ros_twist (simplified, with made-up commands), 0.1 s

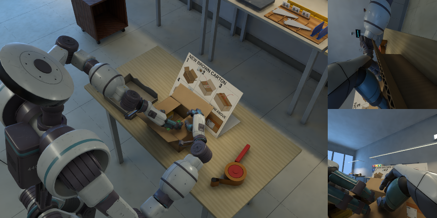R 702 -72 136, 23 79 -57, 74 24 63, 23, tips 22 36 153, 29 80 154, 6 80 155. L 628 -8 132, 77 -4 -64, 1 100 -4, 114, tips 20 8 153, 30 -126 154, 5 -126 154. Base. Camera -102 -838 1483, 42 51 -75, 76 -65 -1

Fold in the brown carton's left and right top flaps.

right_twist: {linear: {x: 0.000, y: 0.000, z: 0.000}, angular: {x: 0.00, y: 0.00, z: 0.00}}
right_gripper: {position: 0.028}
right_thumb: {thumb_x: 0.000, thumb_y: 0.000, thumb_z: 0.000}
right_index: {index_x: 0.000, index_y: 0.000, index_z: 0.000}
right_middle: {middle_x: 0.000, middle_y: 0.000, middle_z: 0.000}
left_twist: {linear: {x: 0.000, y: 0.000, z: 0.000}, angular: {x: 0.00, y: 0.00, z: 0.00}}
left_gripper: {position: 0.114}
left_thumb: {thumb_x: 0.000, thumb_y: 0.000, thumb_z: 0.000}
left_index: {index_x: 0.000, index_y: 0.000, index_z: 0.000}
left_middle: {middle_x: 0.000, middle_y: 0.000, middle_z: 0.000}
cmd_vel: {linear: {x: 0.000, y: 0.000}, angular: {z: 0.00}}
